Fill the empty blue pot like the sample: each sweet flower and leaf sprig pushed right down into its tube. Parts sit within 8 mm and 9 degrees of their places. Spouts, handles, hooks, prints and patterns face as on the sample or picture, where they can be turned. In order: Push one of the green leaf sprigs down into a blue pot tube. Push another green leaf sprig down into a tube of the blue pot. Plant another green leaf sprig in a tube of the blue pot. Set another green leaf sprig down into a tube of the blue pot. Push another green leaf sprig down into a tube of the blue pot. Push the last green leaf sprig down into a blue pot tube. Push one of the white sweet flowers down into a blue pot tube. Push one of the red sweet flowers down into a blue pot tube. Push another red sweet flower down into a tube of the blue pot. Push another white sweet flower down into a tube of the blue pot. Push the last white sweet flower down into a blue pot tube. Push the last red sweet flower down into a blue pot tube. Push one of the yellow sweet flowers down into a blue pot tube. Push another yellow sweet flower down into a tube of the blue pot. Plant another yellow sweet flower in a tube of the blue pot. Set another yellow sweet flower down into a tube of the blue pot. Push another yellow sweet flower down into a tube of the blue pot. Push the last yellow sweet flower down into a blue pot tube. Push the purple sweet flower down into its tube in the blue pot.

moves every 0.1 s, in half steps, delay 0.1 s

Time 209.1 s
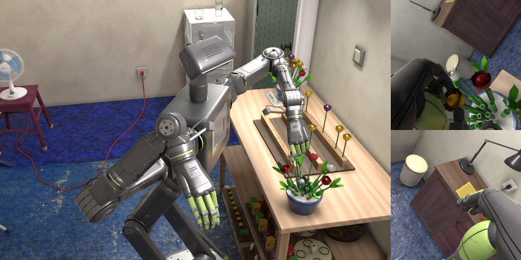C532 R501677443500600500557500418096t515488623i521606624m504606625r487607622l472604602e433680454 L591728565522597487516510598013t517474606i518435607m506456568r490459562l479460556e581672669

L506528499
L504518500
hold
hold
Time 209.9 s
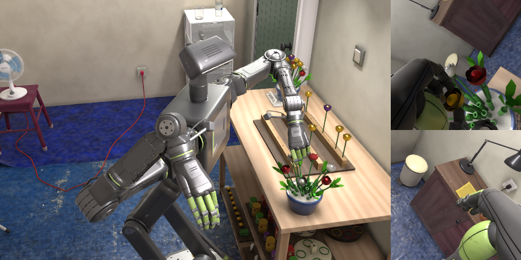C532 R501677443500600500557500418096t515488623i521606624m504606625r487607622l472604602e433680454 L593733565522597487516510598013t518474606i518436607m506456567r490459561l479460555e583674668

L501498502t500505501i500496500
L501496502t499509501i499488500m500500502r500500501l500500501
L499492503t497509500i498489500m500501504r500500502l500500502
L496472505t498504499m500500505
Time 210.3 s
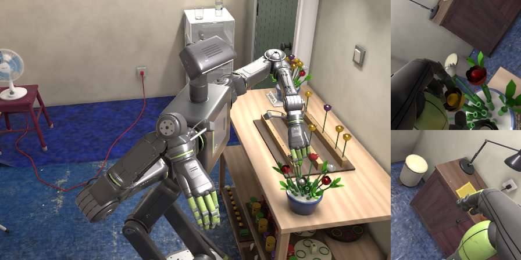C532 R502677443500600500557500418096t515488623i521606624m504606625r487607622l472604602e433680454 L593732565522597487516510598027t516483607i517425608m506456570r490459562l479460556e582674669

L496452512500498500500t500501499i499498500r500500502l500500502
L515448535499494503500m500500502r499500502
L541456562500490504500m500500501l500501501
L559470576500486507500m500500501r500501501l500501501
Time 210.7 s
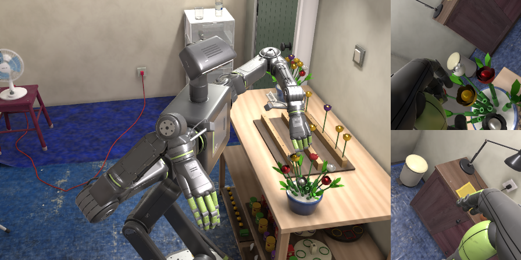C532 R502677442500600500557500418096t515488623i521606624m504606625r487607622l472604602e433680454 L596722572521597488512510599029t516483607i516423608m506457573r490459565l479460558e575674676

L565486579501484509500r500501501
L570496579501482509500
L572500578501482509500r500500501
L572504578504480510500
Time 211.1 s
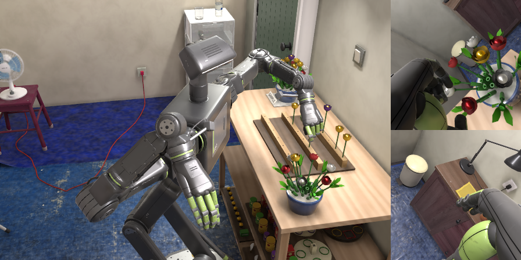C532 R502677443500600500557500418096t515488623i521606624m504606625r487607622l472604602e433680454 L611720590515598490498511599029t516483607i516423608m506456574r490460566l478461559e566679683

L572506578503480508500
L571510576503482508500e487500506
L571512576504482507500
L572512575504480507500
